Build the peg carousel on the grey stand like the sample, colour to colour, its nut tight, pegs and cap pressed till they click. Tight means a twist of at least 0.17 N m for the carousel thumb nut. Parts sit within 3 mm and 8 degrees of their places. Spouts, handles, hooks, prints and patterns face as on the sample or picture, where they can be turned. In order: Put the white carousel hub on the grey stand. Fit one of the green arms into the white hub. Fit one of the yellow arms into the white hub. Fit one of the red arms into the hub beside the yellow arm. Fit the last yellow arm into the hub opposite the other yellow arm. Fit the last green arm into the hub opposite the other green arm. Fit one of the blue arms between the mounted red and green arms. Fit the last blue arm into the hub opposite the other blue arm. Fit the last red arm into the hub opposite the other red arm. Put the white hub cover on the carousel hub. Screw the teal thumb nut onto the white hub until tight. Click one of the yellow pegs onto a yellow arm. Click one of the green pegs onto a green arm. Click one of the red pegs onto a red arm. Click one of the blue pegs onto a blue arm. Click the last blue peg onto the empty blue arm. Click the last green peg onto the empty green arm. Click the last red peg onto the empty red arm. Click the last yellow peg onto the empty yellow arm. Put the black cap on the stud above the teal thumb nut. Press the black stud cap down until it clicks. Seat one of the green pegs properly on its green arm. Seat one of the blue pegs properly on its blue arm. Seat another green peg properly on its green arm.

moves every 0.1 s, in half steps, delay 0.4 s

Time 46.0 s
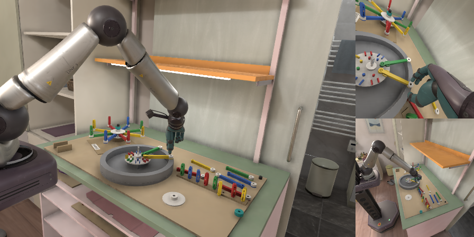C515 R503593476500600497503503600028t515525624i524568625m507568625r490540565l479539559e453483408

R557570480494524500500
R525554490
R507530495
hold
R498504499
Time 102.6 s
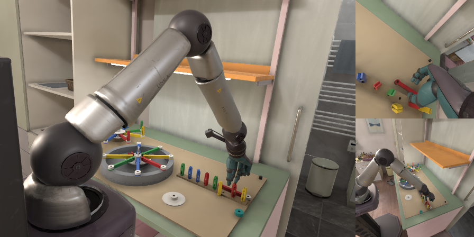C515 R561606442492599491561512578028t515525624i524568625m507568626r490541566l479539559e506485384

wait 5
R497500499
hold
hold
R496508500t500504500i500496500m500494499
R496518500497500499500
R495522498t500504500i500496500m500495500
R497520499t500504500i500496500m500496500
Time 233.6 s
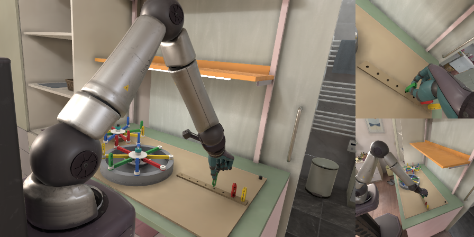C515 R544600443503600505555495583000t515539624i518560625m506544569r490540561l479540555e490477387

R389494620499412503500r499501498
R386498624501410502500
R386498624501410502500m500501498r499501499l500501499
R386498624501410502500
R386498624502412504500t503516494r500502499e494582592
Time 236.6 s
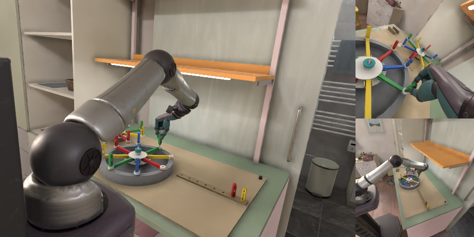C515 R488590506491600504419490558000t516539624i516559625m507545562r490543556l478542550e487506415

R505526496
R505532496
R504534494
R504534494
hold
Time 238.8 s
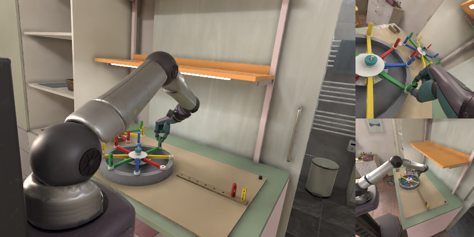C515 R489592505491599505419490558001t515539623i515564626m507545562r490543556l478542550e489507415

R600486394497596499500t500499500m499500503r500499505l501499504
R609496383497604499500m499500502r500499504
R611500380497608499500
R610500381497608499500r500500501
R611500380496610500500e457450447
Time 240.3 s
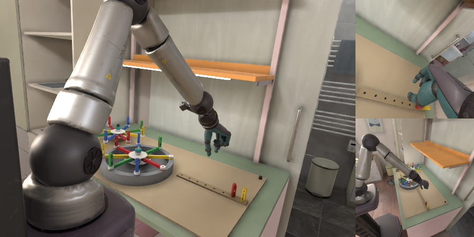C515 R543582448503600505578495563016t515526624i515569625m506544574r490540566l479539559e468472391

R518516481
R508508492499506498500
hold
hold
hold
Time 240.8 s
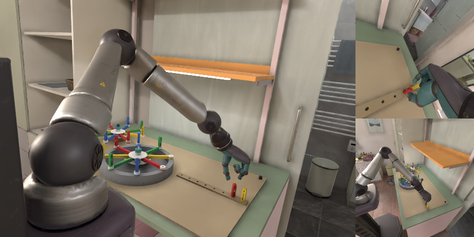C515 R560596432504600502599496512016t515526624i515569625m506544574r490540566l479539559e458496417

R499498498
hold
hold
hold
hold
R500502496
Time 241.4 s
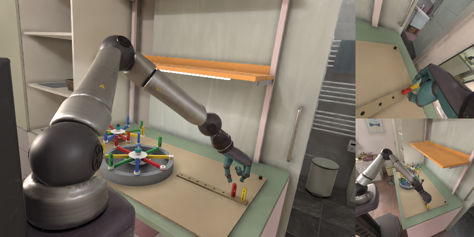C515 R561597431505600501599495510016t515526624i515569625m506544574r490540566l479539559e457499418

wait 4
R499514498t500505500i500496500
R498528496500502500500
R498536496i500496500
R499534498t500504500i500496500
R501524497t500503500i500496500
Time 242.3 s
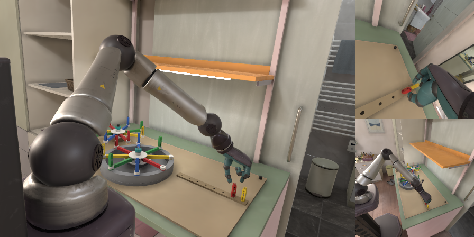C515 R561598431505600501599495510016t515526624i515569625m506544574r490540566l479539559e457499418

R501516497t500503500i500496500
Rt500504500i500495500
Rt500504500i500495500
Rt500504500i500495500
Rt500503499i500496499
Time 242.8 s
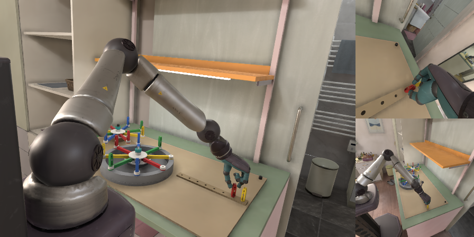C515 R560604431505600501599495509007t515532624i516563625m506544574r490540566l479539559e460501419

Rt501509496i502490496m500500498r500500498l500501498
Rt502516494i503485493m500500497r500500497l501500497
R499494498t502517494i503485494
R499484498i502485494m500500497r500500497l501500497
R491462500500504500500m500500497r500500497
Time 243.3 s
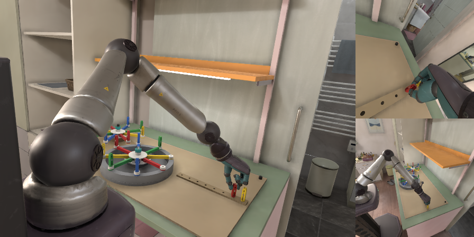C515 R560604431505600501599495509002t515534625i516559626m506544574r490540566l479539559e461501419

R476434506500508500500m500500497l500500498
R446420517500518500500m500500497r500500497l500500498e373550518
R410424533500530500500
R376446545498540501500m500500497r500501497l500501498
R356468554500548500500
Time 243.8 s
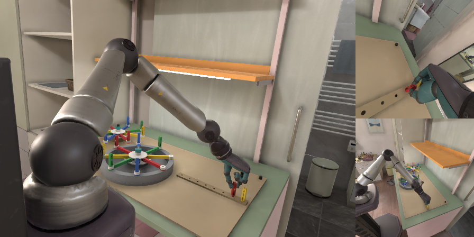C515 R560603431505600501599495509001t515535624i516558625m506544570r490540561l479539555e459501419

R346486556500552500500m500500497e346620482
R344496557500554500500e370608471
R344500557500554500500m500500497r499501499l500501499e396590467
R344500557498554501500e423568468
R351500554498550501500e442550471
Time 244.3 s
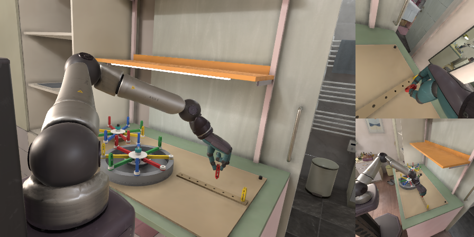C515 R542590438505600500599495488001t515535624i516558625m506544566r490541558l479540552e428515421

R364500548498546501500m500501500r500501499l500501499e459532476
R394500537501536502500e477522486
R430502524501524502500e488510492
R464502511
R485502505499506503500
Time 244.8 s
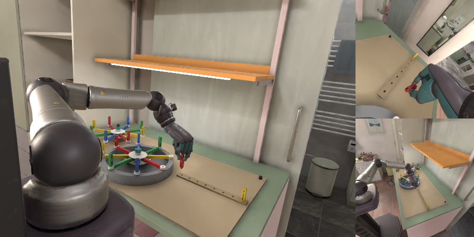C515 R509589450505600498588495453001t515535624i516558625m506544563r490542557l478541551e406533415

hold
hold
hold
hold
hold
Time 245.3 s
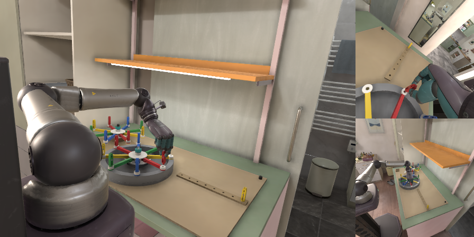C515 R494589455505600497578495438001t515535624i516558625m506545563r490542556l478542551e402536412

hold
R503504497501502502500
R503510497501506502500
R503516497
R501518497501504502500
R501520497
R498522496
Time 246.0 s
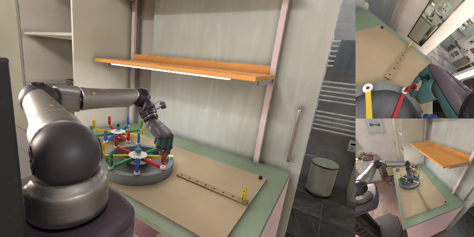C515 R494589455504600497578495437001t515535624i516558625m506545563r490542556l478542551e403536413

R497528497
R497532497
R497534499
R497532499
hold
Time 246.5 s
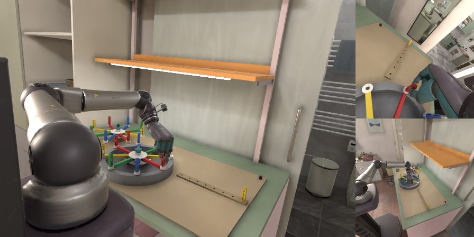C515 R494592455503600498576496436001t515536624i516558625m506545563r490542556l478542551e404537414

R497526499
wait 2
Rt501507498i502492498
R497520499t500499500i500499500
R497500499t500498500i500502500e497502497
R501466497t500496500i499503499e499488498
R510432493t500492501i499506500m500500502r500499502l500499501e504470500
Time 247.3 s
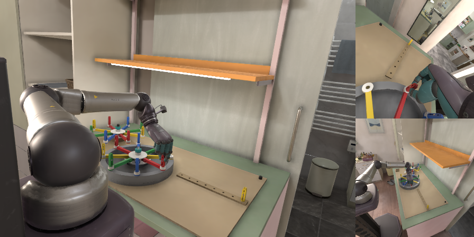C515 R494594455504600498576496435000t515537623i516559625m506545563r490542556l478542551e404538414

R527418486t500492501i499507500m500498506r500497503l501498505e510460502
R560434472500498500500t500493501m500499504r500499506l500499504e525464513
R592458460i500502500m500499507r500499504l501498504e538478523
R623482447500496500500m500500505r500500503l500499504
R640492441500496500500m500500505r500500502l501499504
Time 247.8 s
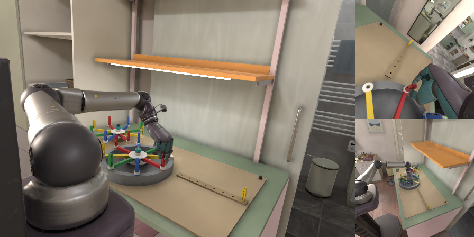C515 R494591456503600497576496436007t515533623i515563625m506545563r490542556l478542551e404537413

R650498435499494498500r500500502e581488541
R652500434m500500502r500500502e590494542
R652504434501496497500r500500502l500500501e600494540
R653510436501496497500r500500502e610496537
R653530436501494497500r500500502e619500533
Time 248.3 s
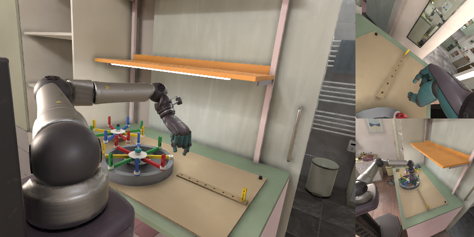C515 R513582448502600497578496437015t515526624i515569625m506544572r490540562l478539558e413531418

R650550435e622518530
R638568440499494498500e617526523
R617574449e603534516
R583560464e578530510
R551540476502498499500
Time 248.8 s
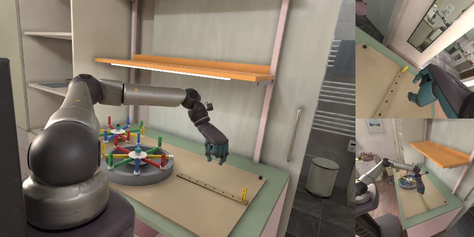C515 R544584435503600497580496440015t515526624i515568625m506543574r490540565l478539559e434529427

R523520488
R508508494
hold
hold
hold
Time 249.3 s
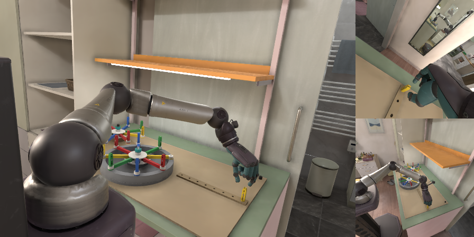C515 R567597426504600497581495442015t515526624i515568625m506543574r490540566l478539559e454534430

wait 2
R501514497500498500500t500505500i500496500
R501526497
R501536497t500505500i500496500
R501534497t500504500i500496500
R501524497t500504500i500496500
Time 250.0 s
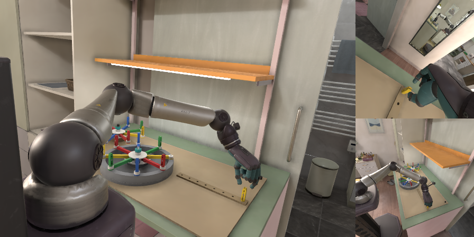C515 R568598425504600497581495442015t515526624i515568625m506543574r490540566l478539559e455534430

R501516497t500504500i500496500
Rt500504500i501495500
Rt500504500i501495500
R499500498t500501500i500499500
Rt501507498i501494498m500500499r500500499l500500499
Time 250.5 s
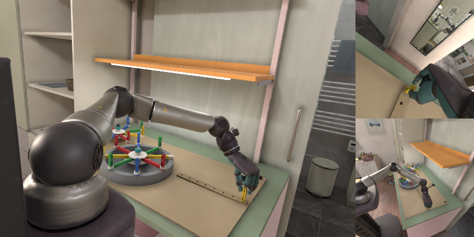C515 R568604425504600497582495443005t515533624i515562625m506543574r490540566l478539559e455537430

Rt502514495i502488495m500500497r500500497l501500497
Rt502517493i503484493
R501494497i502485494m500500497r500500497
R499484498t501517494i502484494m500500497r500500497l501501497
R493460505499496498500m500500497
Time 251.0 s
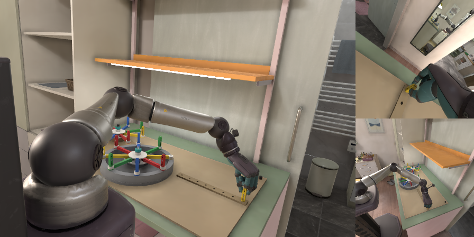C515 R568605425504600497582495443001t515535625i516559625m506544574r490540566l478539559e455537430

R479430516499492498500m500500497r500500497e470466496
R453418538500484500500t502516494m500500497r500500497l500500498e442460492
R422424562500476500500
R396450587500468500500m500500497r500501497l500500498
R378474601499462498500
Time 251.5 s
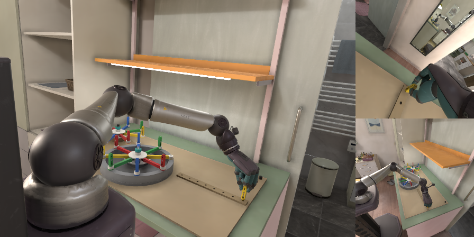C515 R568601426504600497582495444000t515536624i516559625m507544569r490540561l479540555e455536430

R371490606499460498500m500500497l500501499e385490471
R368496607500460500500e390498467
R368498607502460499500m500501498r499501499l500501499e400500465
R368498607502460499500e410498463
R370498608502458499500e418496461
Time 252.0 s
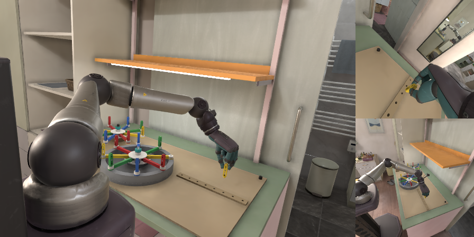C515 R549589441506600498592494461000t515537624i516559625m507544565r490541557l479540552e438528427

R370498608500458500500r500502499l500501500e427500462
R377498603500460500500e440504467
R387498592500464500500
R410498574502472499500
R440498548503482501500
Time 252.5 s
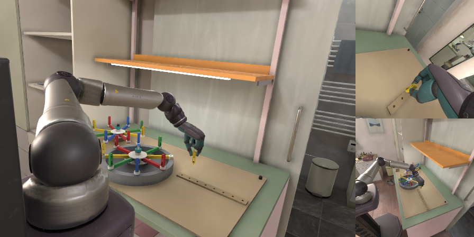C515 R522589464507600500599493489000t515537624i516559625m507545563r490541556l478541551e417528420

R469498524503490501500
R487498510
hold
hold
hold
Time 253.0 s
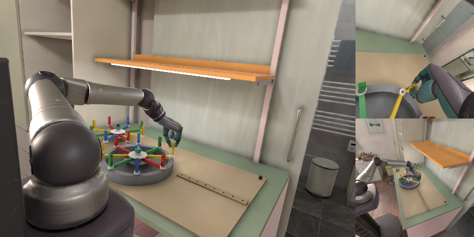C515 R502589481507600502599492510000t515537624i516559625m507545563r490543556l478542551e407528415

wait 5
R503498497
hold
hold
R503504497
R503510497500502500500
R503516497
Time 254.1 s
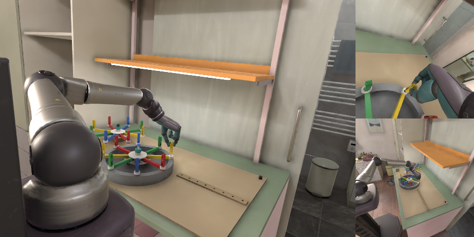C515 R501589482507600502599493512000t515537624i516559625m507545563r490543556l478542551e407528414

R501520497
R498520496
R498522494
R496528495
R496534495t503515495
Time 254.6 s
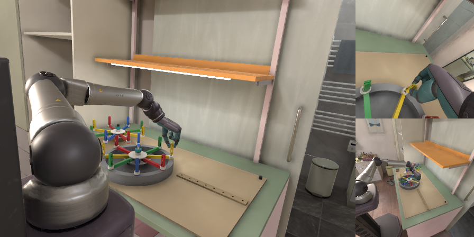C515 R502591482507600502599493511000t515537624i516559625m507545563r490543556l478542551e407528415

R497534497
R497532497t502515495
hold
hold
R498514496e498512501
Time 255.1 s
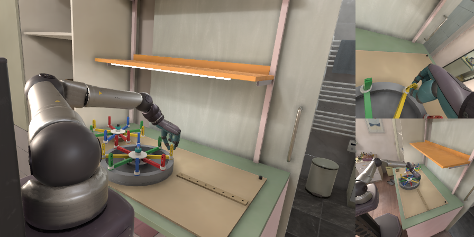C515 R501593482508600503599492511000t515537623i516559625m507545563r490543556l478542551e407530415

R498502496
R498500501
R497502503
hold
hold
R498504501
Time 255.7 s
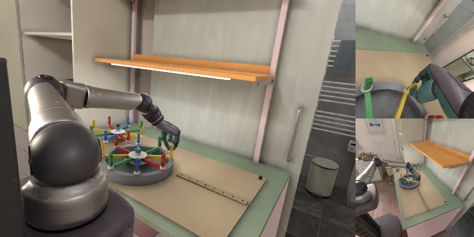C515 R501593482508600503599492511000t515537623i516560625m507545563r490543556l478542551e406531415

hold
hold
hold
R498504501
R497504503
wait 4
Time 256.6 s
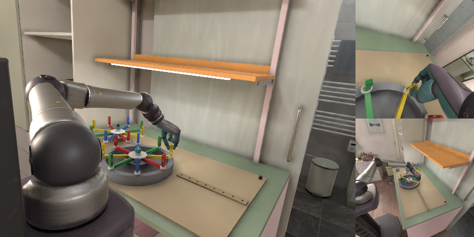C515 R501593483507600502599493511000t515537624i516559625m507545563r490543556l478542551e407531415

hold
R499502498t501508498i501491498
R499496498t500501500i500499500
R499474498t500498500i500502500
R501450497t500496500i500504500
R507438497500498500500t501489500i500509500m500500502r500499502l500499501
R523444492i500509499m500497504r500497503l501498505
R559466490501492502500i500505500m500500505r500498506l500499503e535472515
R598484486499488503500m500500506r500499504l501499506
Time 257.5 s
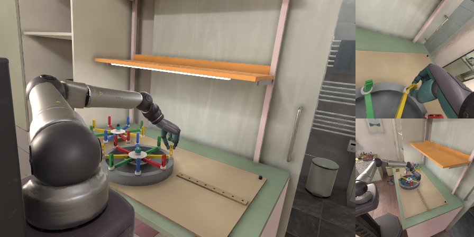C515 R501592483507600502599493511003t514536624i515561626m507545563r490543556l478542551e407530415

R637496480499482503500m500500506l500499504
R660500477499480503500m499500506r500500502
R672500474500478504500m500499504r500500502l500499502e636450537
R673498473500478504500m500500502r500500502
R676500474501478502500m500500501r500500502l501500501
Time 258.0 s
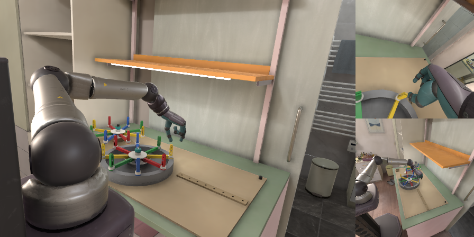C515 R508583482506600502599494514017t515525624i515570625m507544568r490541561l478540555e412523416

R676504474501478502500r500500502
R676522474501478502500r500500502e674492505
R678546473499478503500r500500502e682518497
R676576474499478503500e686548491
R674598475499478503500e692572480
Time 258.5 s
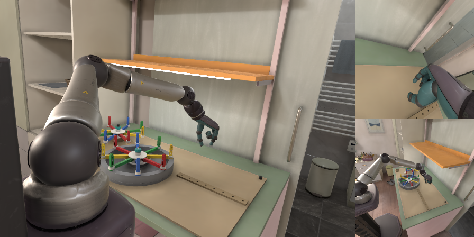C515 R542584478503600501596497529017t515525624i516570626m507543574r490540564l478539559e440513424

R662606476501480502500e681590470
R643600477501482502500
R602574484501486502500
R561548489
R526522495
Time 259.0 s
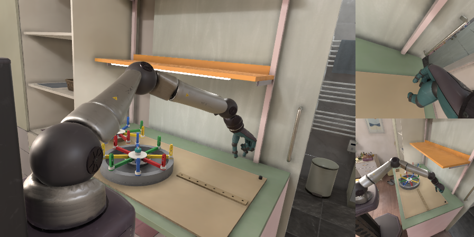C515 R579594473501600500590499544017t515525624i516570626m506543574r490540566l479539559e477517423

hold
hold
hold
hold
hold
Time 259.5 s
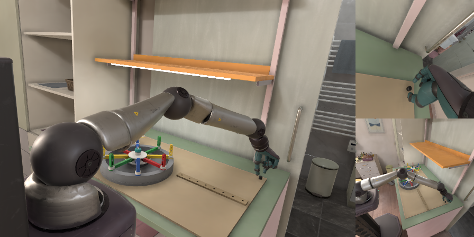C515 R600608470500600500586501552017t515525624i516570626m506543574r490540566l479539559e501531416

hold
hold
hold
R498498501
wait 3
R499508498t500504500i499495500
R501516497502500499500
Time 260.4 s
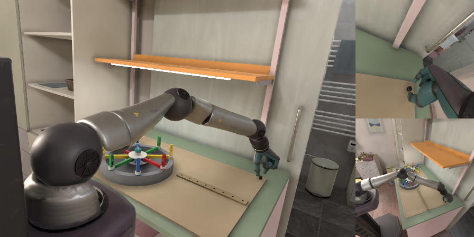C515 R600609470500600500586500552017t515525624i516570626m506543574r490540566l479539559e501532416

R500522496i500494500
R501520497t500503501i501494500
R498514496t500503501i501494500
R497510499t500504500i500494500
Rt500506500i500494500
Rt500506500i501494500
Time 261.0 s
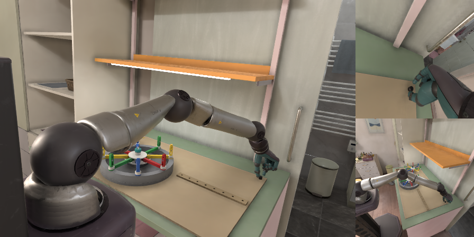C515 R600611471500600500586500552011t515528624i515565626m506543574r490540566l479539559e502533416

Rt500503499i500496499
R499500498t501507498i502492497m500500499r500500499l500500499
Rt501511496i502488495m500500497r500500497l500500497
Rt501512496i502488495l501500497
R498494496t502513496i502487496m500500497r500500497
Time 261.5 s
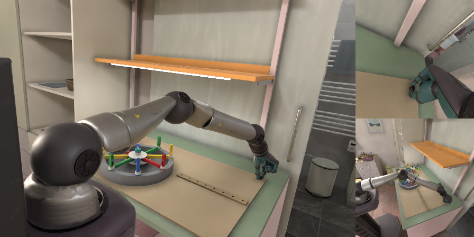C515 R600613470500600501586500552004t515532625i516559627m506543574r490540566l479539559e502534416

R498486496m500500497r500500497l501501498
R493462499500498500500m500500497l500500498
R485430500500496500500m500500497r500500497l500500498
R461400500500490500500m500500497r500500497l500500498
R426382500500482500500e433388507
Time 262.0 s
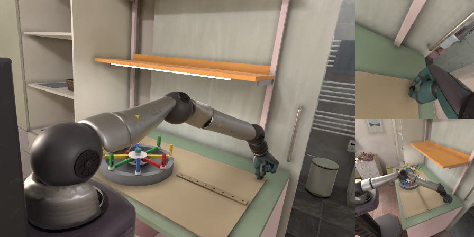C515 R600613470500600501586500552003t515533624i516557625m506544571r490540563l479539557e502534416

R388386503500472500500m500500497r500501497l500501498e411368501
R358400505500464500500e400364491
R341430506500458500500e404372479
R334460504500456500500m500501498r499501499l500501499e414386468
R332482505501456502500e427402462
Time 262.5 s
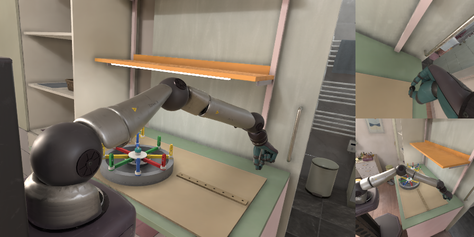C515 R595599471500600501583500556003t515533624i517557626m506544567r490540559l479540553e496522417

R332494505499456503500e438414457
R332498505499456503500r500501499l500501499e444424457
R334498504500456500500e450432454
R334498504500456500500e454440454
R334498504500456500500e459448455
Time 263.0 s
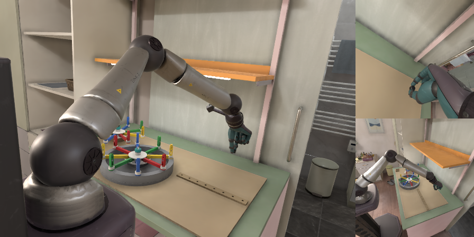C515 R564585472501600501564499576003t515533624i517557626m506545563r490542557l478541552e477495412

R335498506501456502500e462456458
R335500506501456502500e464462461
R337498505501456502500e465466465
R336498504500456500500e464472468
R336498504501456502500e464476472
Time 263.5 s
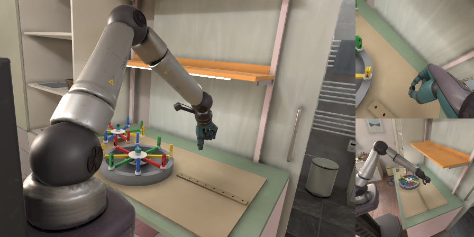C515 R529585474500600501538499593003t515533624i517557626m506545563r490542556l478542551e466481403

R336498504501456502500e466482476
R345500504499460503500
R360500504500464500500
R392504501500472500500t503513496r500501500
R428508501501480502500
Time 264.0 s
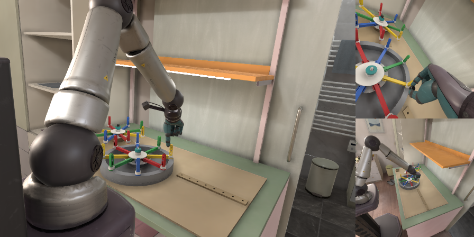C515 R495585475500600501507499600003t515533624i517557626m506545563r490542556l478542551e459473395

R462510499
R486508497
R497502497500498500500
hold
R501498497
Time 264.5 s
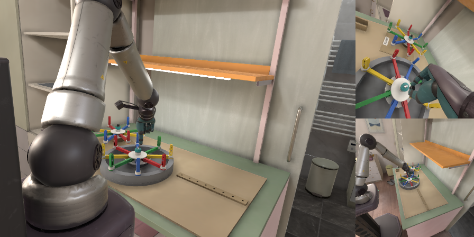C515 R468586476499600501482499598003t516533624i517557626m506545563r490543556l478542551e453471392

hold
hold
hold
hold
hold
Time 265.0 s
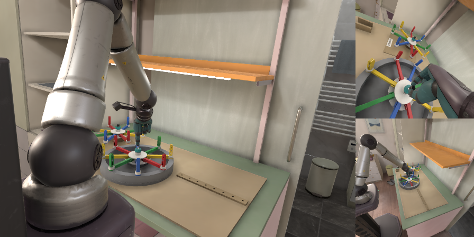C515 R466587476499600501480499598003t516533624i517557626m506545563r490543556l478542551e453472392

hold
R503500497
hold
hold
R501498497
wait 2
R500500500
R499502503502502499500
R500506504501502497500
R499510503
R500512500
R499514498
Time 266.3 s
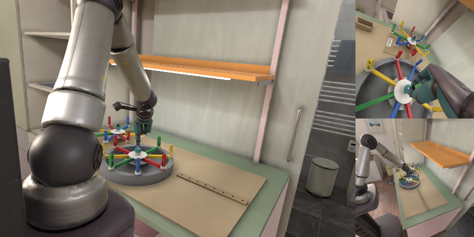C515 R466587476499600501480499598003t516533624i517557626m506545563r490543556l478542551e454472393

R501514497
R501512497
hold
hold
hold
